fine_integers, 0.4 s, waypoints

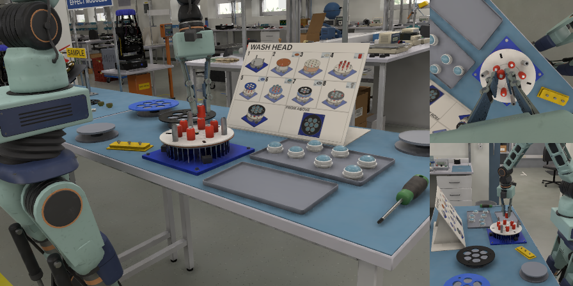R 340 -220 146, -9 -16 -98, -86 51 -1, 20. Base. Camera -380 -1000 371, 67 68 -30, 70 -71 -6
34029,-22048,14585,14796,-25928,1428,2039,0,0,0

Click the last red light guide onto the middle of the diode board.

34761,-18801,10785,14958,-25792,1349,0,3,-5,0
